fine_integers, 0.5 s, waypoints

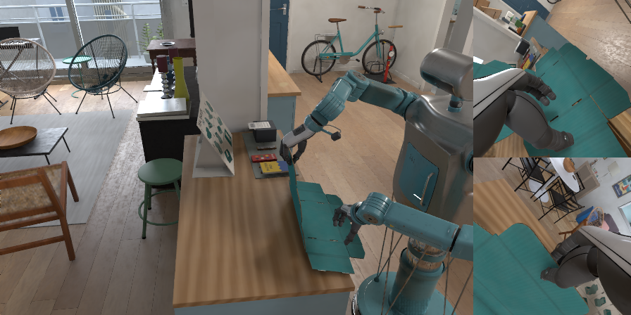R 610 14 1131, 0 -17 -99, 100 1 0, 0, tips 16 42 124, 22 53 125, 4 52 126. L 473 190 958, 19 -8 -98, 1 100 -7, 62, tips 15 -8 124, 21 -85 125, 4 -85 125. Base. Camera 877 1012 1737, -7 -86 -50, -100 9 -2
61025,1368,113073,21225,21427,-1893,0,1563,4180,12407,2190,5337,12486,381,5240,12585,47337,19041,95846,93,29448,-1117,6202,1468,-784,12401,2122,-8484,12500,390,-8488,12514,0,0,0

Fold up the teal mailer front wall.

64733,1303,110063,21196,21401,-1832,0,1863,8098,10103,1843,2920,11168,530,3580,11578,49387,4919,93622,56,29454,-1103,6167,1517,-754,12464,2103,-8537,12466,387,-8555,12513,4,21,-1
